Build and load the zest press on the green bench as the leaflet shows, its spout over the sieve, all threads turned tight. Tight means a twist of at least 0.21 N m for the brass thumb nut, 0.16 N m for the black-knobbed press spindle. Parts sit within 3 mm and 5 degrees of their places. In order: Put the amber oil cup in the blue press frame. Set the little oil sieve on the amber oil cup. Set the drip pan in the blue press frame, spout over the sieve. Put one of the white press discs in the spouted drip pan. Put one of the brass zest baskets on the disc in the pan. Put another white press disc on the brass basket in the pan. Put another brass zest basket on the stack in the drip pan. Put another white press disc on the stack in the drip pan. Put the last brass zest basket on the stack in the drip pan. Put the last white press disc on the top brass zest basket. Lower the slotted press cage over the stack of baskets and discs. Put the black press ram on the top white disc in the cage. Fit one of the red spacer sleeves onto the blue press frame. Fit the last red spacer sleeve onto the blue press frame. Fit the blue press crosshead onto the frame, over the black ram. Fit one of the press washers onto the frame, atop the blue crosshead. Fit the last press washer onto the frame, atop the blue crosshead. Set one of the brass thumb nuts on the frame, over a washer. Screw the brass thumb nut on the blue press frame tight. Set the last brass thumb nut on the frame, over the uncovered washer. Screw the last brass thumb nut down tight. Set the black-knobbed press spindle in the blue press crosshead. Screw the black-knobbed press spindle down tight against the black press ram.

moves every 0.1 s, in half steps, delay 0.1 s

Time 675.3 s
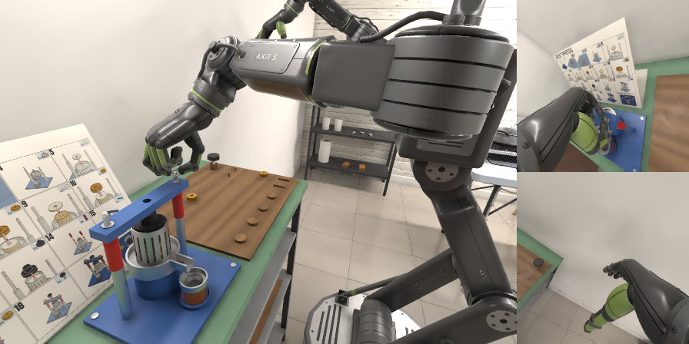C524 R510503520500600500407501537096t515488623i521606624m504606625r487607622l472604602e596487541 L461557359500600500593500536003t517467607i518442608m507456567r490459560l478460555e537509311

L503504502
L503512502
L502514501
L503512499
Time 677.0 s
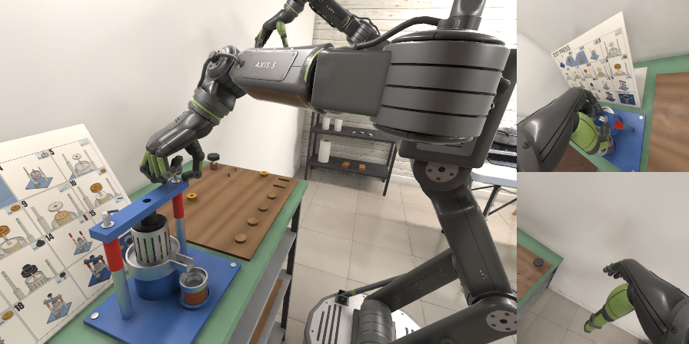C524 R510503520500600500407501537096t515488623i521606624m504606625r487607622l472604602e596487541 L461560359500600500593500536012t517472607i517434608m507456572r490460564l478460557e537510311

hold
hold
L503478502l501501501
L503458502
L503456502
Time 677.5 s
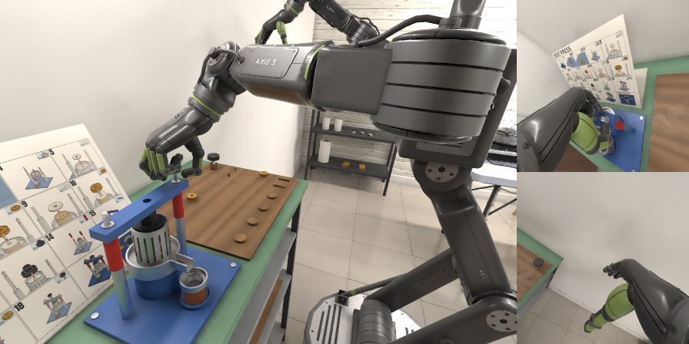C524 R509503520500600500407501537096t515488623i521606624m504606625r487607622l472604602e596487541 L461558359500600500593500536012t517472607i517433608m507457574r490460566l478460559e537509311

L502468501
L502482501
hold
hold
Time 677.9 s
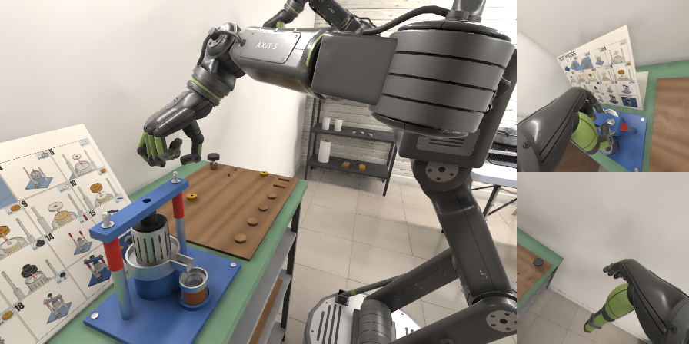C524 R510503520500600500407500537096t515488623i521606624m504606625r487607622l472604602e596487541 L461552359500600500593500536012t517472607i517433608m507457574r490460566l479461559e537508311

hold
Lt500500501i500499502m500500501
Lt501506508i500491510m499499512
Lt501521516i500477516m498490532
Lt501530516i504467513m499462546
Lt499529508i506475506m501441537
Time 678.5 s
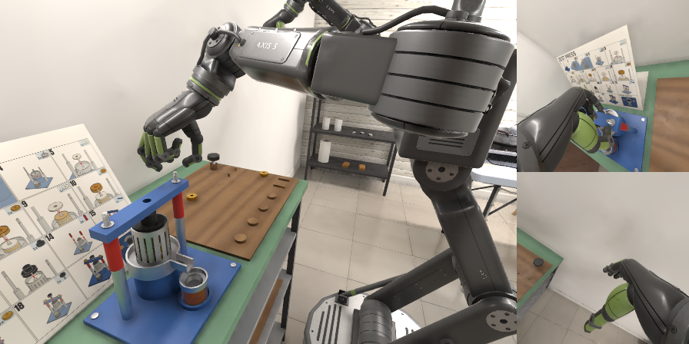C524 R510503520500600500407501537096t515488623i521606624m504606625r487607622l472604602e596487541 L461552359500600500593500536026t518480616i517422620m506456589r490460566l479461559e537508311

Lt497520500m502455518
Lt497510498i503495499m501475502
Lm500489499
Li501497499
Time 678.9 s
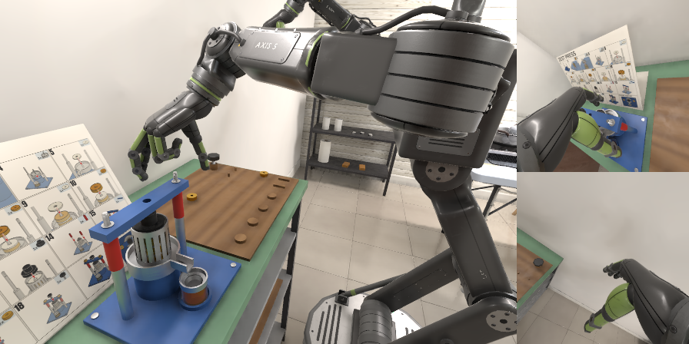C524 R510503520500600500407501537096t515488623i521606624m504606625r487607622l472604602e596487541 L461552359500600500593500536096t516511623i523396625m506399625r490460566l479461559e537508311

hold
hold
hold
L500508523500502500500t500484501i500511501m500513500e484490516
L497520549e472484528
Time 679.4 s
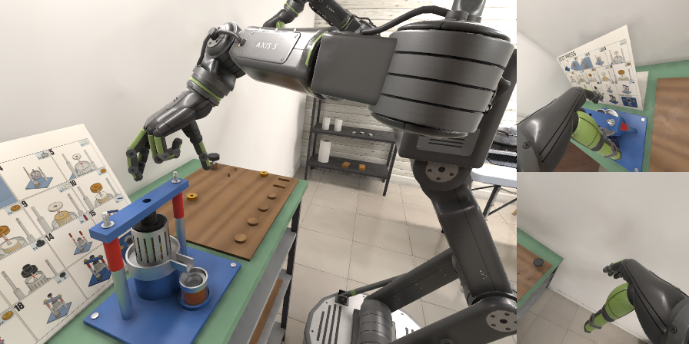C524 R510503520500600500407501537096t515488623i521606624m504606625r487607622l472604602e596487541 L461553360500600500593500536096t515511623i524395624m506394625r490460566l479461559e536507312

L491532574500504500500t500486500i500513500m500512500
L490542592500506500500t500488500i500511500m500512500
L490544599500506500500t500492500i500512500m500512500
L490546599500506500500t500496500i500501500m500503500
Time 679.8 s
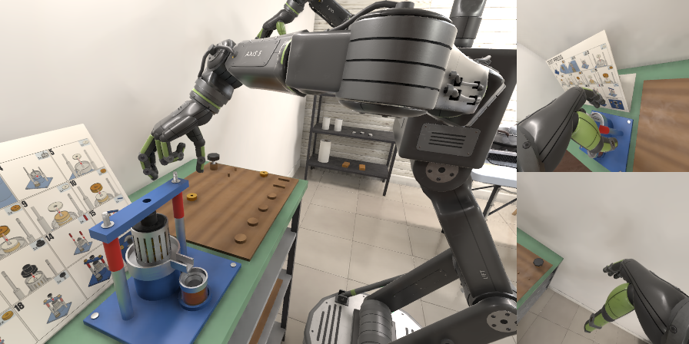C524 R510503520500600500407501537096t515488623i521606624m504606625r487607622l472604602e596487541 L459559374500600500595500533069t515494624i523410625m506409625r490460566l479461559e528506320

L489544598t500491500i500502500m500501500r500500499
L490544599502506501500t500497500i500505500m500504500r500500501e450506584
L490544599500506500500t500495500i500505500m500505500r500500499e456510586
L490544596499506502500t500502500i500503500r500500501e462514589
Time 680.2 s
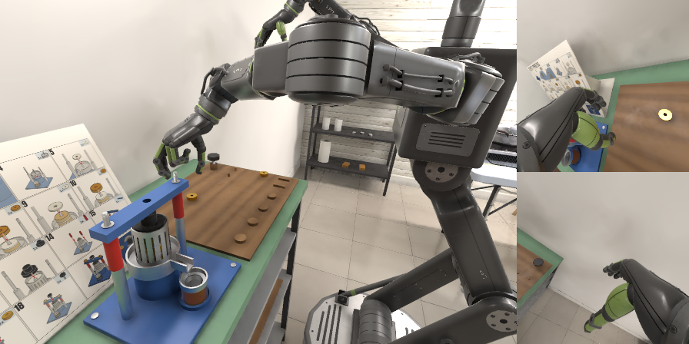C524 R510503520500600500407501537096t515488623i521606624m504606625r487607622l472604602e596487541 L456570396501600500596499529053t515484624i523416626m506416625r490460566l479461559e517506337

L489550593501506503500t500495500i500502500m500502500r500500499
L490554584502504501500t500502500i500501500r500500501
L494560561500504500500
L498564538
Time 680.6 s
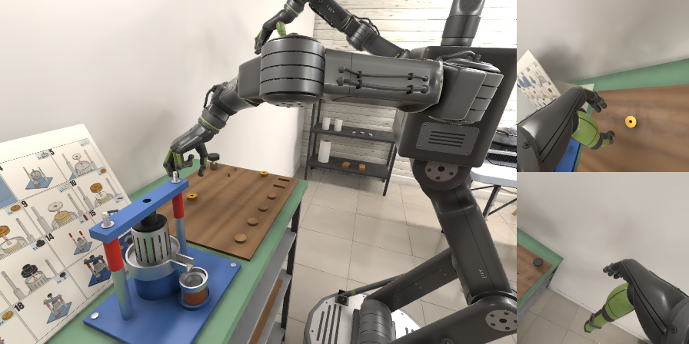C524 R510503520500600500407501537096t515488623i521606624m504606625r487607622l472604602e596487541 L453581416501600500597500525047t515483624i523420626m506420625r490460566l479461559e510511355

L500552516
L500536504
L502516501
L504504498502500501500e499496506
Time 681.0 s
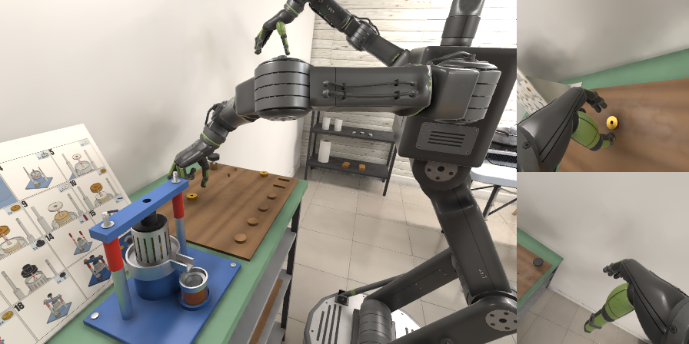C524 R510503520500600500407501537096t515488623i521606624m504606625r487607622l472604602e596487541 L452593422500600499597500524050t515486624i523420626m506420625r490460567l479461559e508518362

Le500494500
L501496498
hold
hold
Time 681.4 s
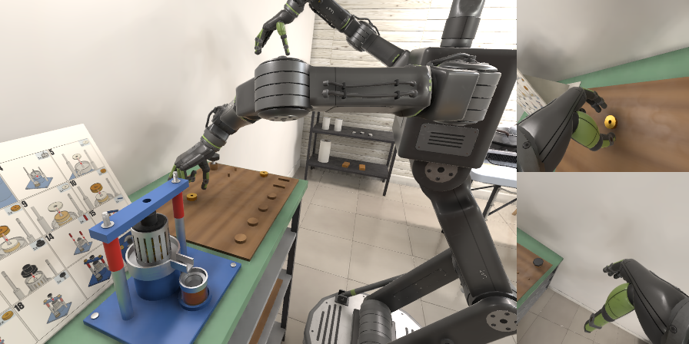C524 R510503520500600500407501537096t515488623i521606624m504606625r487607622l472604602e596487541 L452594422500600500597500524050t515486624i523420626m506420625r490460567l479461559e508518362

hold
L501498498
L500498496
hold
hold
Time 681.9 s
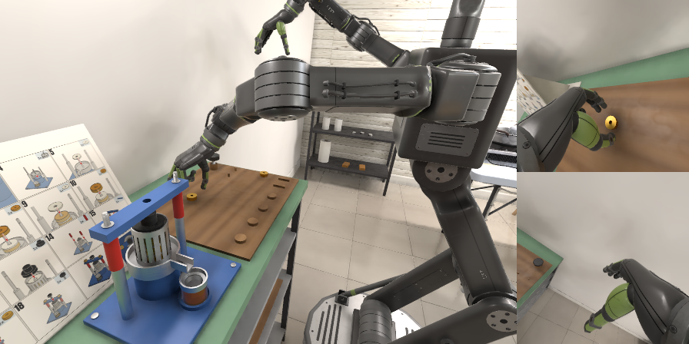C524 R510503520500600500407501537096t515488623i521606624m504606625r487607622l472604602e596487541 L452593421500600500597500524050t515486624i523420626m506420625r490460567l479461559e508518362

hold
L503512499t500495500i500505500m500505500
L504526500
L504530500i500505500m500505500
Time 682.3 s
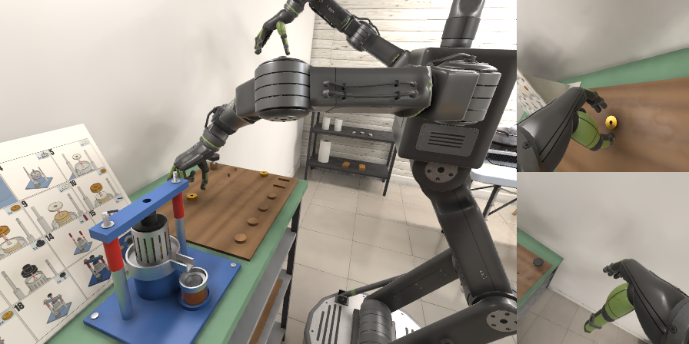C524 R510503520500600500407500537096t515488623i521606624m504606625r487607622l472604602e596487541 L452595421500600500597500524046t515484624i523423626m506423625r490460567l479461559e508520363

L504526500t500496500i500505500m500505500
L504514498t500496500i500505500m500505500
Li500505500m500505500
Lt499496500i500506500m500505500
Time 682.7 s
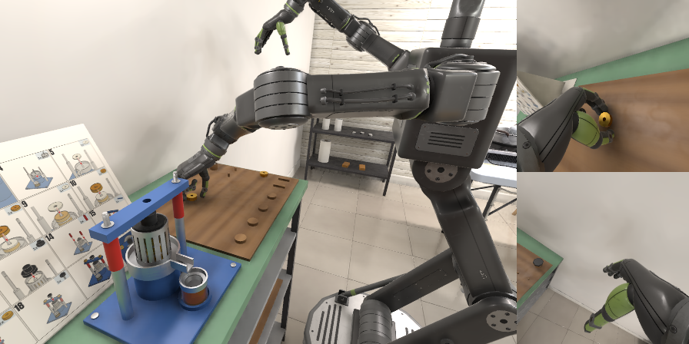C524 R510503520500600500407501537096t515488623i521606624m504606625r487607622l472604602e596487541 L452600421500600500597500524036t516479624i523428626m506428625r490460567l479461559e508522363

Lt499496500i500506500m500505500
Lt500496500i500506500m500505500
Lt500496500i500506500m500505500
Lt500498500i500504500m500505500
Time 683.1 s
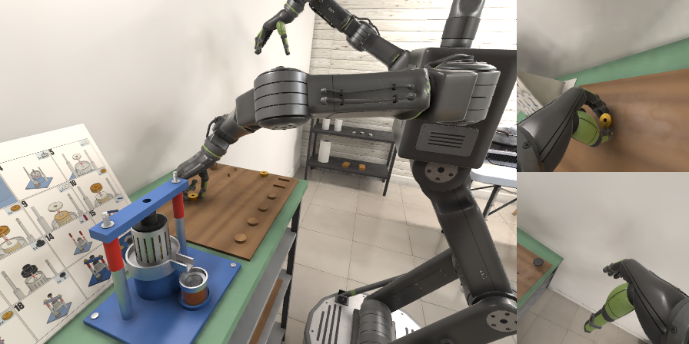C524 R510503520500600500407501537096t515488623i521606624m504606625r487607622l472604602e596487541 L452600421500600500597500524024t515475625i524436626m506435626r490460567l479461559e508522363

Lt500496499i500503499m500502499r500500499
Lt501487497i499506498m500504498r500500497l500500498
Lt502479494i499509497m500507496
Lt502478493i498510496m500509496r500500497l501500497
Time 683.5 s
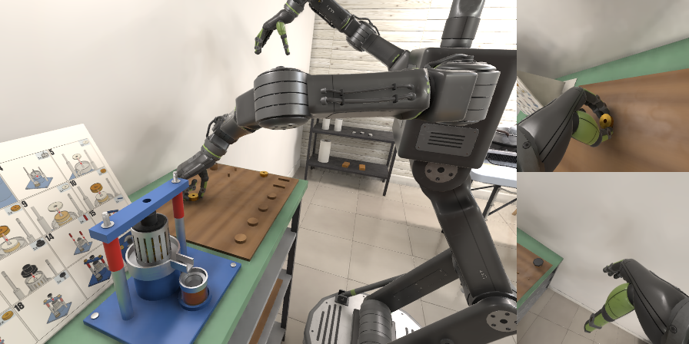C524 R510503520500600500407501537096t515488623i521606624m504606625r487607622l472604602e596487541 L452600421500600500597500524022t515474624i524437626m506436625r490460565l479461558e508522363

Lt502478493i498511496m500511496r500500497
Lr500500497l501499498
Lr500500497l500500498
L501494498r500500497l500500498
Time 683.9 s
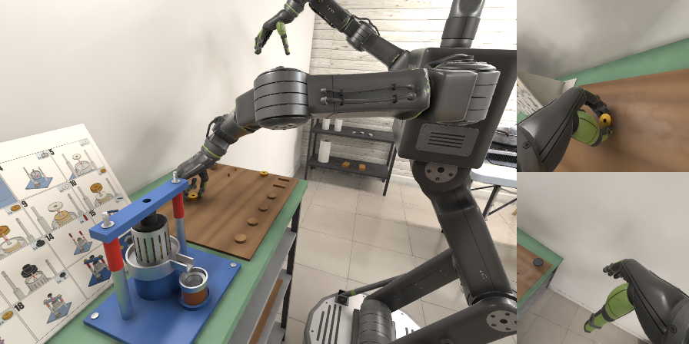C524 R510503520500600500407501537096t515488623i521606624m504606625r487607622l472604602e596487541 L452600421500600500597500524021t515473624i524437625m507436625r490460561l479460555e508522363

L501474498
L499452490500498500500r500499497l500499498
L489438463500488500500e501466475
L480436435500480500500e505462468
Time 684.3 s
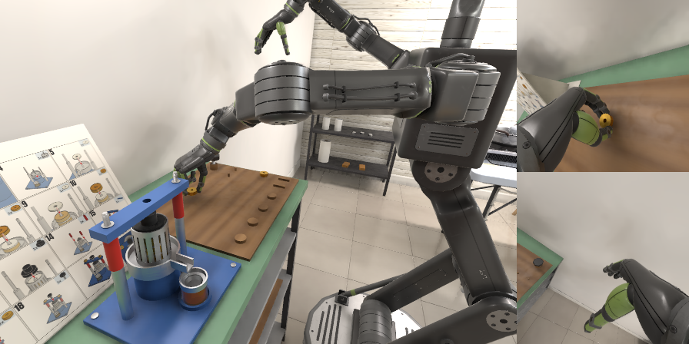C524 R510503520500600500407501537096t515488623i521606624m504606625r487607622l472604602e596487541 L452594419500600500597500525021t515473624i524437625m507436625r490460558l479460553e509519361

L475438420500474500500r499499499l500499498
L475444416500472500500
L475444413500472500500
L475446413500472500500r500498499
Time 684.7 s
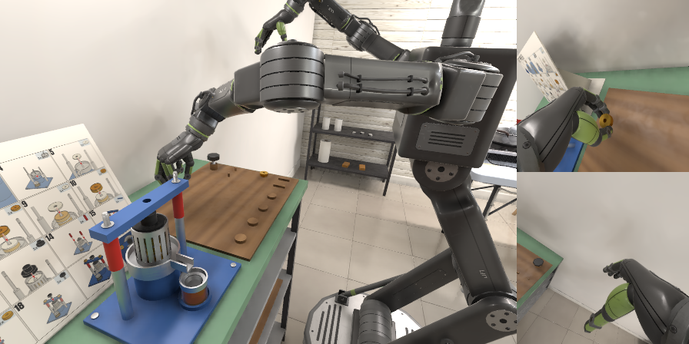C524 R510503520500600500407501537096t515488623i521606624m504606625r487607622l472604602e596487541 L446581402500600500590500544021t515473624i524437625m507436625r490459557l478459551e510512352

L477446412500472500500
L483446411499472502500e514476469
L488446410497472501500
L493446410498472499500
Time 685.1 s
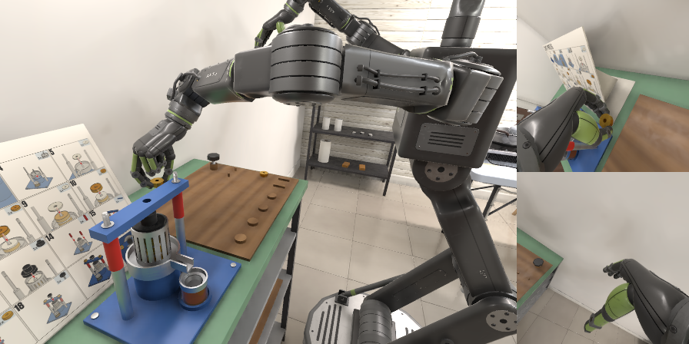C524 R510503520500600500407501537096t515488623i521606624m504606625r487607622l472604602e596487541 L441570383499600500579500562021t515473624i524437625m507436625r490457556l478459551e514508344

L497446410500470500500
L503448409500472500500
L507448409500472500500
L512450409500472500500e521482468
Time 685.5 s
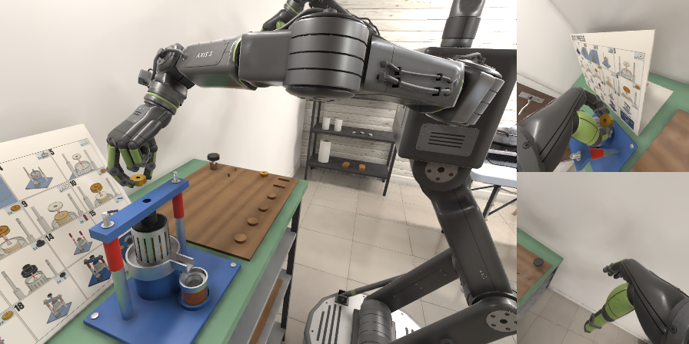C524 R510503520500600500407501537096t515488623i521606624m504606625r487607622l472604602e596487541 L441558361500600500561500579021t515473624i524437625m507436625r490457556l478459551e519505334

L516450410497472501500
L518452411497472501500
L518452411500472500500
L518452411500474500500
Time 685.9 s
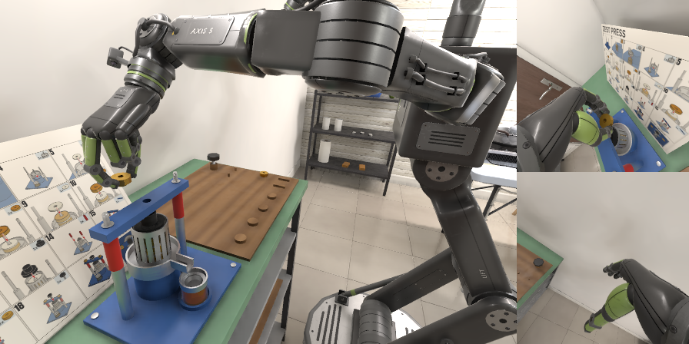C524 R510503520500600500407501537096t515488623i521606624m504606625r487607622l472604602e596487541 L444549343499600500546500589021t515473624i524437625m507436625r490457556l478459551e523502328

L517458420498476499500
L515468432498478499500
L509488457499486502500
L506508482499494502500
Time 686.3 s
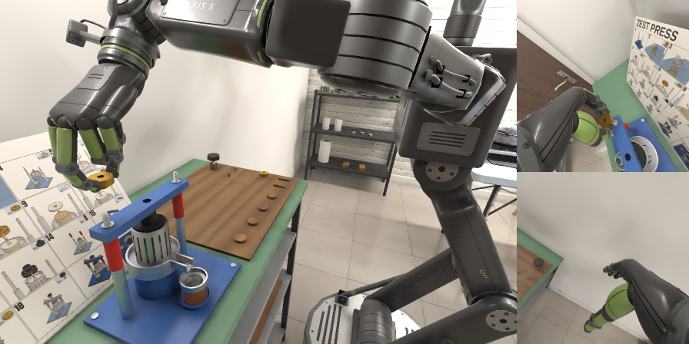C524 R510503520500600500407500537096t515488623i521606624m504606625r487607622l472604602e596487541 L447542326500600500529500596021t515473624i524437625m507436625r490457556l478459551e527501323

L503510495
L503502499t503479494m499512495
hold
hold
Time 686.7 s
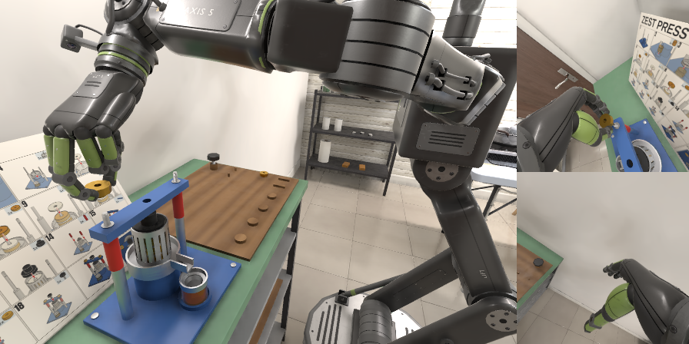C524 R509503520501600500407501537096t515488623i521606624m504606625r487607622l472604602e596487541 L447544325500600500528500596021t516473624i524437625m506437625r490457556l478459551e527502323

hold
hold
L504496505
Lt501478493i499511497m500511495
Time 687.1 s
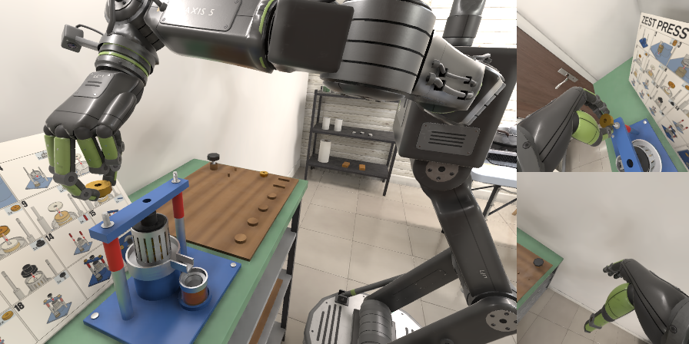C524 R510503520500600500407501537096t515488623i521606624m504606625r487607622l472604602e596487541 L447544325499600500528500596021t516473624i524437625m506437625r490457556l478459551e527502323

hold
hold
L504510500499498497500e499494506
L505524499e494500506
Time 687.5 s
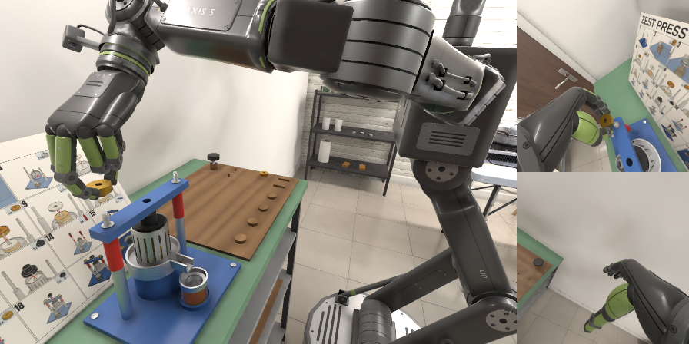C524 R510503520500600500407500537096t515488623i521606624m504606625r487607622l472604602e596487541 L447545325500600500528500596020t516473624i525438626m507437625r490457556l478459551e527502323

L504524498
L504522498
L503516499
L504510500
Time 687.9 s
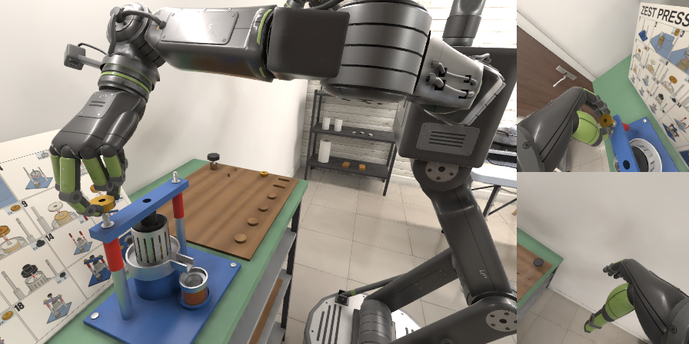C524 R509503520500600500407501537096t515488623i521606624m504606625r487607622l472604602e596487541 L447550325501600499528500596020t516473624i525438626m507437625r490457556l478459551e527503322

hold
L503498502
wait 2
L503502502
L503506502
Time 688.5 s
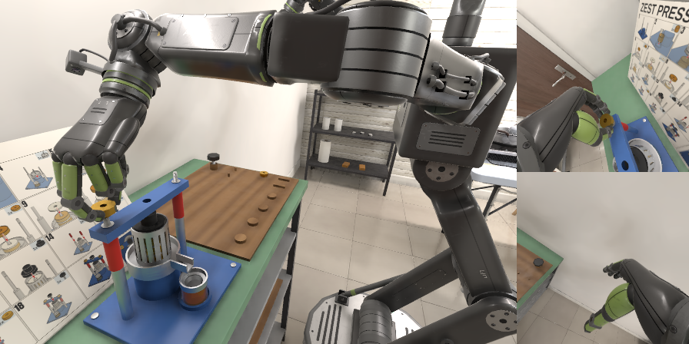C524 R510503520500600500407500537096t515488623i521606624m504606625r487607622l472604602e596487541 L447551325501600499528500596020t516473624i525438626m507437625r490457556l478459551e527504322

L503508502
L503506502
hold
L503498502
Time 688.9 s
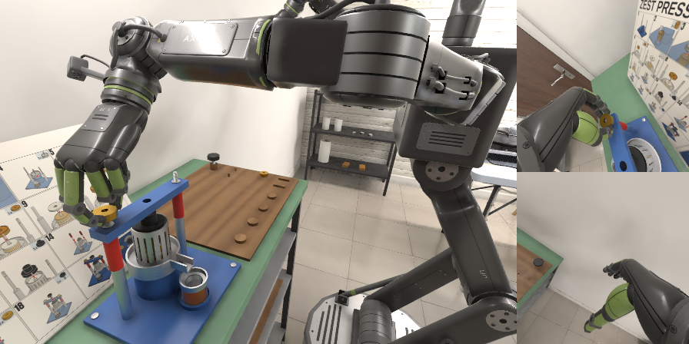C524 R509503520500600500407501537096t515488623i521606624m504606625r487607622l472604602e596487541 L447553325501600499528500596021t516473624i525438626m507437625r490457556l478459551e527505322

L503496502
hold
L503496502500504500500
L503496502501516498500t500479493
L502496501501530498500
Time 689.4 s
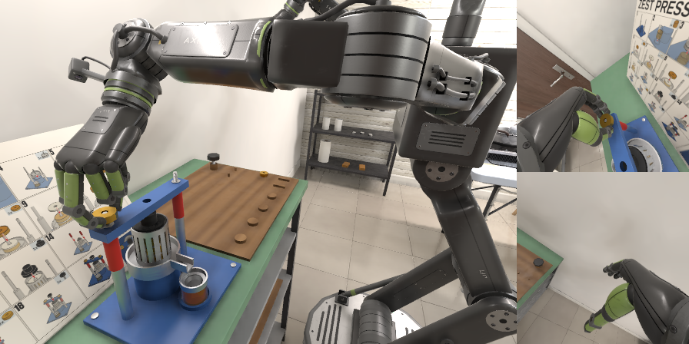C524 R509503520500600500407501537096t515488623i521606624m504606625r487607622l472604602e596487541 L447554325501600499530500595020t516473624i525438626m507437625r490457556l478459551e527505322

L503496502500538500500
L503496502499540502500
L503496502500538500500
L502496501500536500500
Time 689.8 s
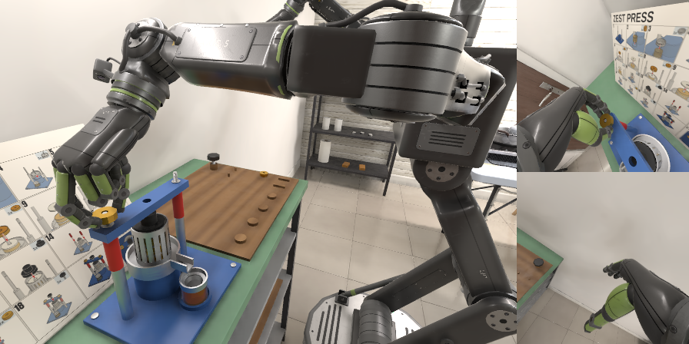C524 R510503520500600500407501537096t515488623i521606624m504606625r487607622l472604602e596487541 L447554325501600499555500583020t516473624i525438626m507437625r490457556l478459551e531506317

L502496501500522500500
L503496502500508500500
hold
hold
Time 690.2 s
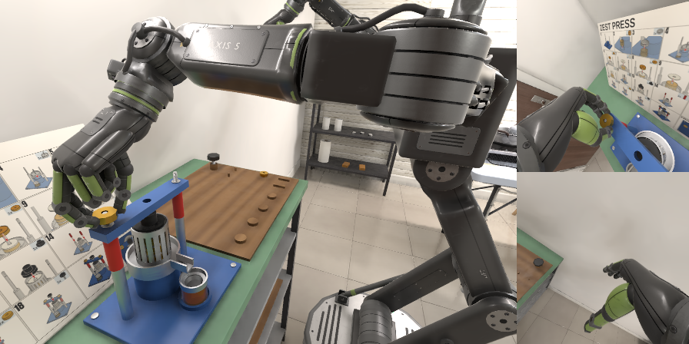C524 R509503520500600500407501537096t515488623i521606624m504606625r487607622l472604602e596487541 L447554325502600499566500575020t515473624i525438626m507437625r490457556l478459551e534507314

Lt501484496i498507498m499508497
Lt500494499i499503499m500503499
Lt500501500i500499500m500499500
Lt500503500i500497500m500497500
Lt500505500i500495500m500495500
Lt500507500i500490500m500492500r500502503l500500503
Lt500503500i499492500m500494500r500502506l500501503
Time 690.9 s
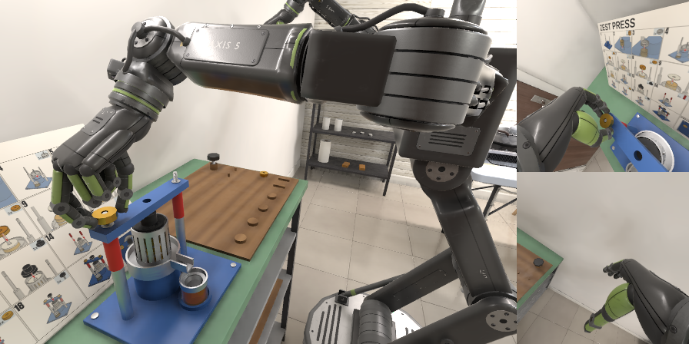C524 R510503520500600500407501537096t515488623i521606624m504606625r487607622l472604602e596487541 L447554325502600499566500575027t515476624i525434626m507433625r490457556l478459551e534507314

Li499496500r500501504l501502506
Lt500499500r500500502l500501503
Lr500500502
Ll500500502
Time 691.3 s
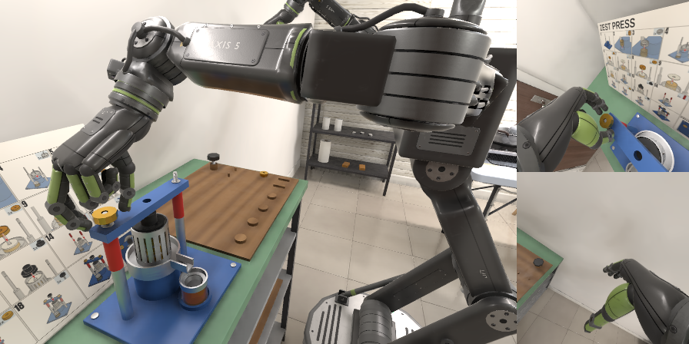C524 R510503520500600500407501537096t515488623i521606624m504606625r487607622l472604602e596487541 L447554325502600499566500575037t515479624i524427626m507427626r490459561l478460556e534507314

Lr500500502
Lr500500502
L502496501r500500502l501500502
L496496495r500500502
L492496490
L501496487r500501501
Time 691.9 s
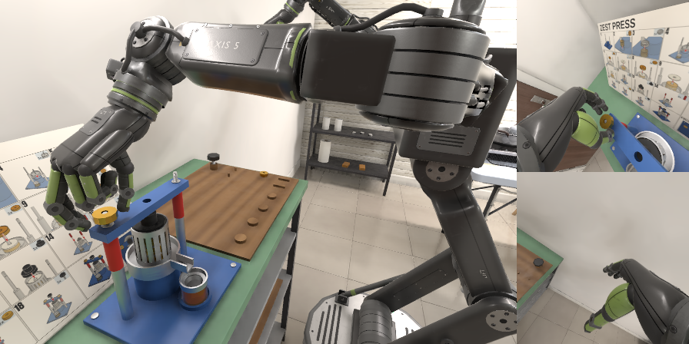C524 R510503520500600500407500537096t515488623i521606624m504606625r487607622l472604602e596487541 L446553324502600499566500575037t515479624i524427626m507427626r490459565l479460559e534507314

L508496482t500498500r500501501l500501500
L509496477
L504496474t498495500
L494498475t498493499
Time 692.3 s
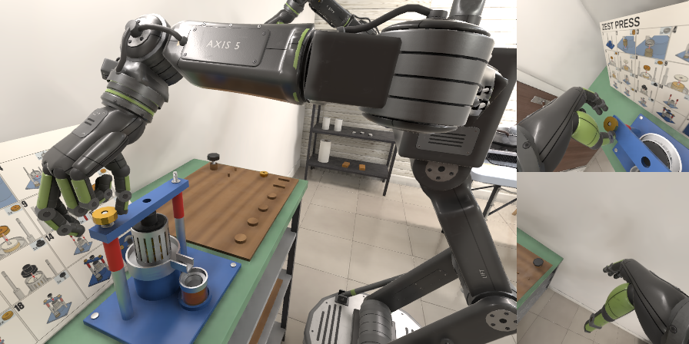C524 R510503520500600500407501537096t515488623i521606624m504606625r487607622l472604602e596487541 L447553321502600499566500575041t516484625i524427626m507427626r490460566l479461559e535508313

L485498482t499490499
L481498493t501489499e486488515
L477498503t504489499
L476496514t507491499
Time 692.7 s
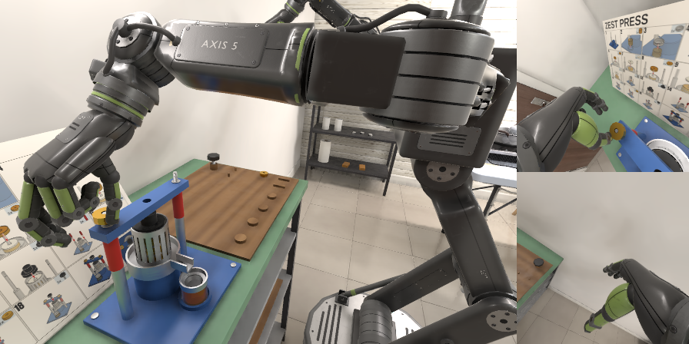C524 R510503520500600500407500536096t515488623i521606624m504606625r487607622l472604602e596487541 L445554317502600499566500575039t509481624i524427626m507427626r490460566l479461559e534507314

L478496522t509494500
L485496529t510500501
L496498530t509505501
L507498527t506509501
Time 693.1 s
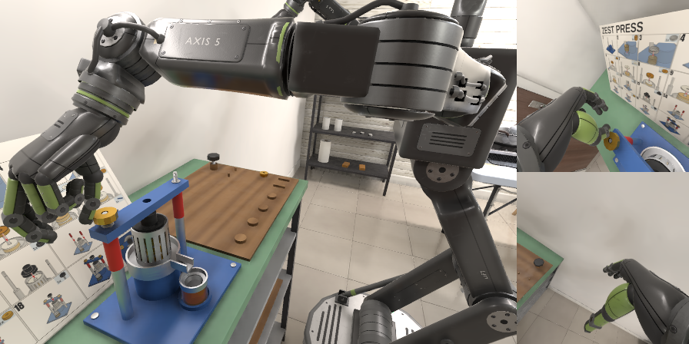C524 R509503520501600500407501536096t515488623i521606624m504606625r487607622l472604602e596487541 L440553319502600499566500575025t514468623i524427626m507427626r490460566l479461559e530506318

L515498523t503511502
L520496517t500511502
L524496507t497506501
L524498498t495502500
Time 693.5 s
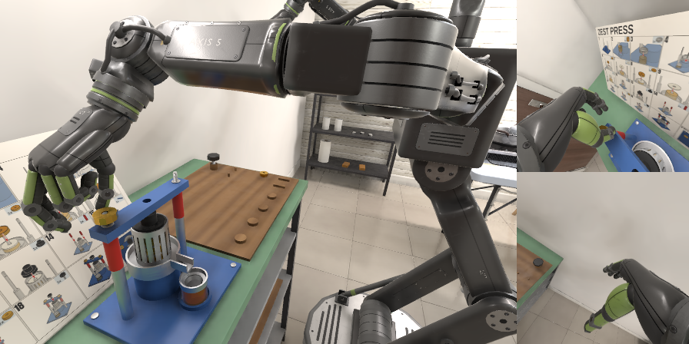C524 R510503520500600500407501537096t515488623i521606624m504606625r487607622l472604602e596487541 L441553324501600499566500575035t520478624i524427626m507427626r490460566l479461559e531506317

L523498493t495500500
L520496486t495499500
L517496480t494498500
L511498477t494496499
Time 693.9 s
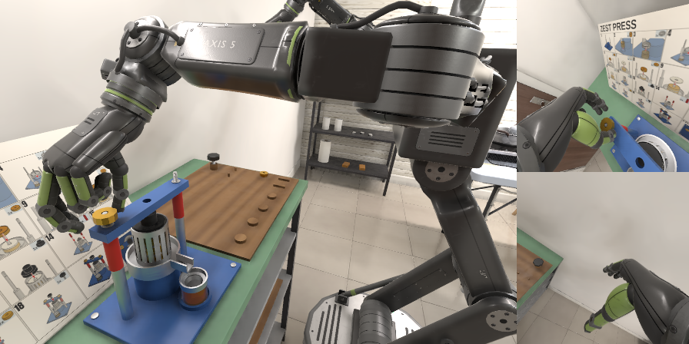C524 R510503520500600500407501537096t515488623i521606624m504606625r487607622l472604602e596487541 L446554323501600499566500575040t518482625i524427626m507427626r490460566l479461559e534507314

L503498476t495494499
L492498479
L486498485t500493499
L481496493t502492499
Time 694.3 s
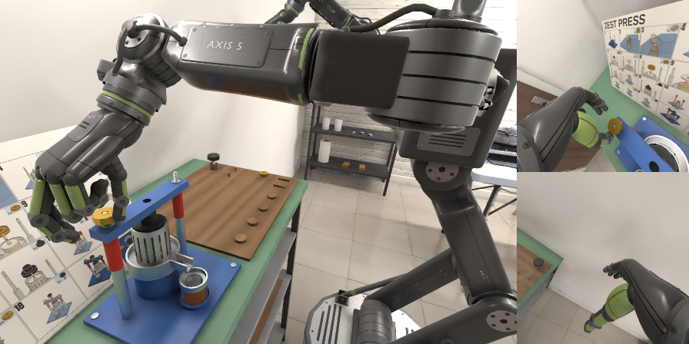C524 R510503520500600500407500536096t515488623i521606624m504606625r487607622l472604602e596487541 L446554318502600499566500575040t510482624i524427626m507427626r490460566l479461559e535508313

L477496503t504492499
L478498513t507493500
L481498521t509496500
L485496529t511500501
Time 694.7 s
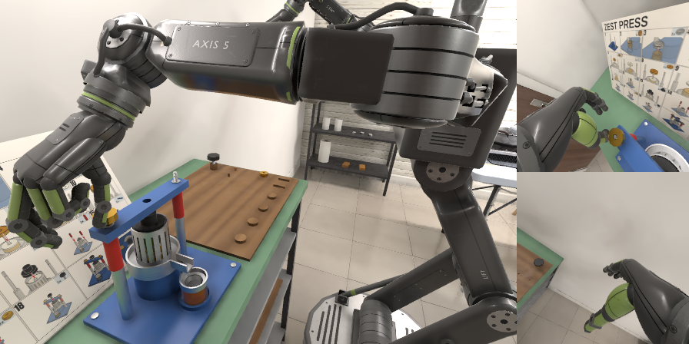C524 R510503520500600500407500536096t515488623i521606624m504606625r487607622l472604602e596487541 L442554317502600499566500575031t507474623i524427626m507427626r490460566l479461559e532507316

L492496533t511505502
L505498531t509510502
L514498524t505512502
L521496515t500510501
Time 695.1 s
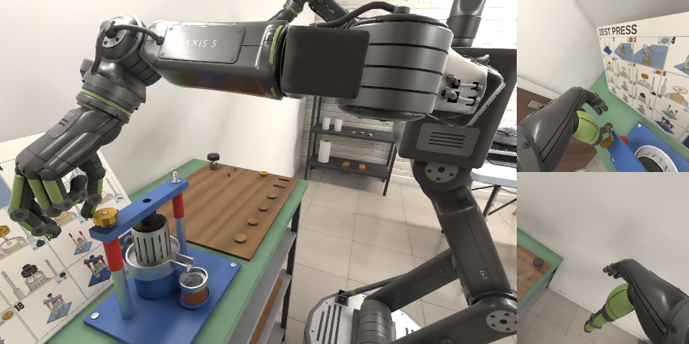C524 R509503520501600500407501537096t515488623i521606624m504606625r487607622l472604602e596487541 L440554323502600499566500575031t520474624i524427626m507427626r490460566l479461559e530507318

L525496505t496503501
L524498498t495500500e512496488
L522498494t495499500
L522498487
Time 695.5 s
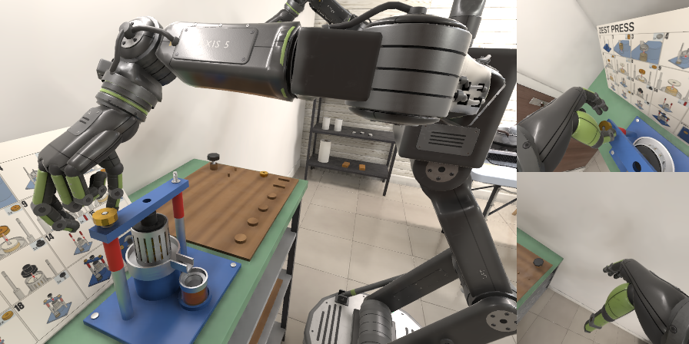C524 R510503520500600500407500537096t515488623i521606624m504606625r487607622l472604602e596487541 L444554324501600499566500575037t519480625i524427626m507427626r490460566l479461559e533506315

L519498479t494498500
L511498474t494497499
L502498473t494495499
L492498479t497493499
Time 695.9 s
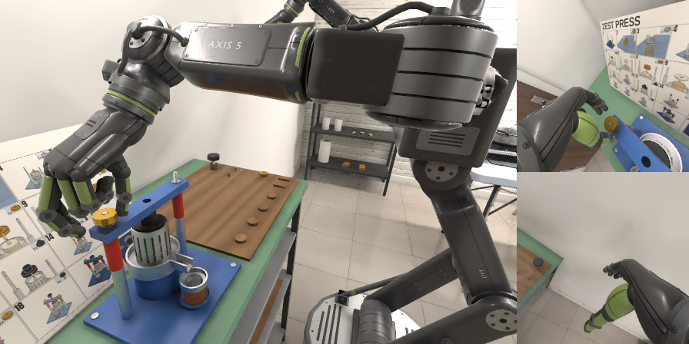C524 R510503520500600500407500537096t515488623i521606624m504606625r487607622l472604602e596487541 L447554320501600499566500575041t514483625i524427626m507427626r490460566l479461559e536507312

L486498485
L480496495t502493499
L479496504t504495500
L480496514t506496500
